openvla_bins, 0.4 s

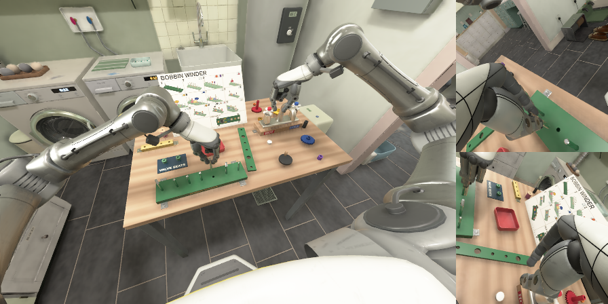R 191 -161 559, 0 67 74, -95 -22 20, 5, tips 16 36 134, 17 66 136, 7 47 80, -11 43 71. L -62 29 515, 6 67 74, -100 -1 9, 0, tips 17 -42 134, 17 -61 135, 7 -49 68, -11 -46 60. Base. Head -18 48. Camera 513, 0 -67 -74

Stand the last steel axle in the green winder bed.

128 128 128 128 128 128 12 128 128 128 128 128 128 128 128 128 128 128 128 132 143 140 128 130 129 0 128 128 128 128 129 128 128 128 128 128 128 128 128 128 128 128 128
